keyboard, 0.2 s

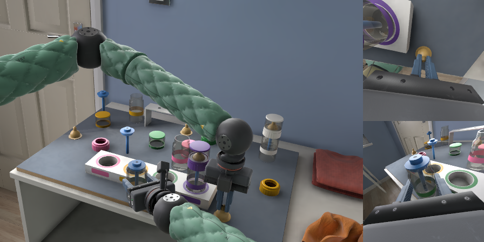R -83 601 807, -47 22 85, 88 0 48, 54. L 150 623 749, 0 100 0, 93 0 -36, 11. Base. Camera 675, 3 45 89, 100 -6 0

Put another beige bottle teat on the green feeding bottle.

R> x5 L> a3 r22 w1 x2
